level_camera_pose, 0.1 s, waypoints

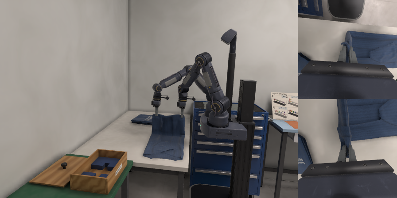R 73 431 1786, 0 100 0, -18 0 -98, 7. L 278 430 1747, 0 100 0, -19 0 -98, 8. Base. Camera 614, 0 17 99, 100 -2 0
R518608696500600500482500402007 L569608687500600500481500402008 B500500500

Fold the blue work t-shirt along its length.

R518608697500600500482500402008 L570608687500600500481500402004 B500575500
